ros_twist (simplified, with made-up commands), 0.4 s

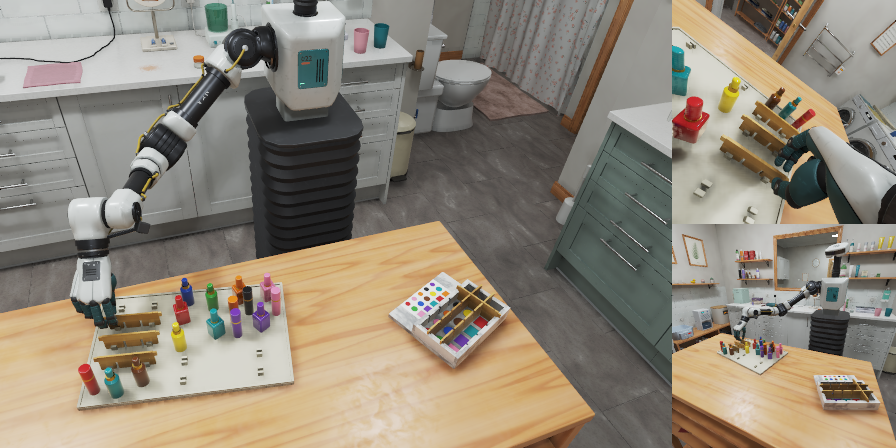R 518 -596 56, 4 -1 -100, 98 -17 4, 14, tips 15 32 124, 24 61 125, 6 62 125, -10 40 66, -21 39 60. Base. Camera 1315 -414 923, -71 29 -64, 34 94 6

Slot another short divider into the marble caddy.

twist: {linear: {x: 0.002, y: -0.001, z: -0.007}, angular: {x: 0.00, y: 0.00, z: 0.00}}
gripper: {position: 0.015}
thumb: {thumb_x: 0.000, thumb_y: 0.000, thumb_z: 0.000}
index: {index_x: 0.000, index_y: 0.000, index_z: 0.000}
middle: {middle_x: 0.000, middle_y: 0.000, middle_z: 0.000}
ring: {ring_x: 0.000, ring_y: 0.000, ring_z: 0.000}
little: {little_x: 0.000, little_y: 0.000, little_z: 0.000}
cmd_vel: {linear: {x: 0.000, y: 0.000}, angular: {z: 0.000}}
